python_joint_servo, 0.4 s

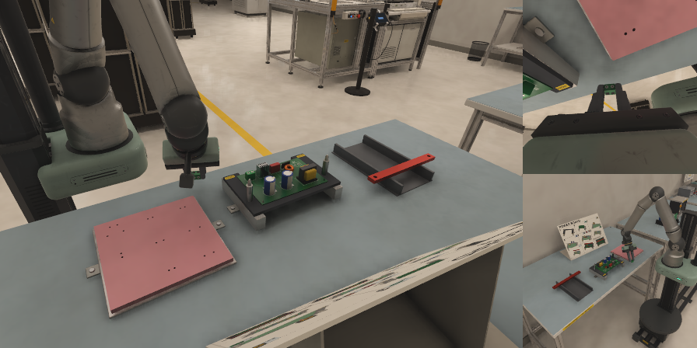R joints 73 25 3 129 23 51 -157, 211 -261 47, 18 46 -87, -93 36 0, 20. Torso joints 519. Base. Camera 31 -851 460, 43 70 -56, 86 -51 2
arm.servo_j([1.277, 0.434, 0.061, 2.252, 0.394, 0.893, -2.740])
arm.gripper.move(0.020)
torso.move(0.519)
base.move(0.000, 0.000, 0.000)

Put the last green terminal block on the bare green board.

arm.servo_j([1.276, 0.410, 0.060, 2.249, 0.388, 0.921, -2.728])
arm.gripper.move(0.014)
